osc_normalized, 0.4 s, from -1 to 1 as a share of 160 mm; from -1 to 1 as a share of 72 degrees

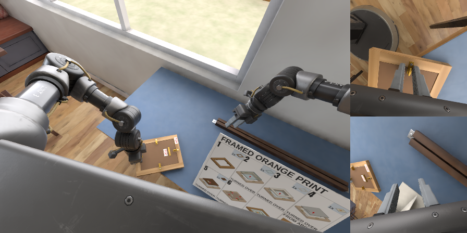R 530 -148 129, -18 36 -91, 42 -81 -41, 42. L 301 242 32, 0 0 -100, 90 44 0, 17. Base. Camera 118 18 746, 53 14 -84, 26 -97 0

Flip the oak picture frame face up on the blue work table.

[0.000, 0.000, 0.000, 0.000, 0.000, 0.000, 0.24, -0.001, 0.001, 0.054, -0.008, -0.002, 0.000, 0.67, 0.000, 0.000, 0.000]
